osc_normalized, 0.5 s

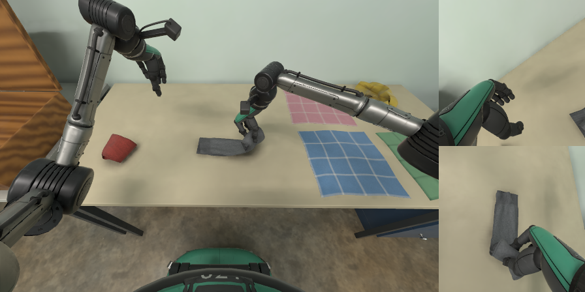R 501 -111 853, -27 -38 -89, 53 71 -46, 5, tips 18 33 125, 22 53 126, 8 53 125, -13 48 122, -28 49 109. L 584 182 1005, 0 1 -100, -100 -6 0, 51, tips 15 -14 124, 21 -79 125, 4 -80 125, -12 -80 121, -27 -82 109. Base. Head 0 45. Camera 136 0 1285, 61 0 -79, 0 -100 0

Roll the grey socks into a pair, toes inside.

[0.040, 0.086, 0.060, -0.259, 0.166, 0.247, 1.00, 0.000, 0.008, 0.001, -0.006, -0.011, 0.000, 0.000, 0.000, 0.000, 0.000, 0.000, 0.000, 0.000, 0.000, 0.000, 0.000, 0.000, 0.000, 0.000, 0.000, 0.000, -0.05, 0.000, 0.000, 0.000, 0.000, 0.000, 0.000, 0.000, 0.000, 0.000, 0.000, 0.000, 0.000, 0.000, 0.000, 0.000, 0.000, 0.000, 0.000, 0.000, 0.000]
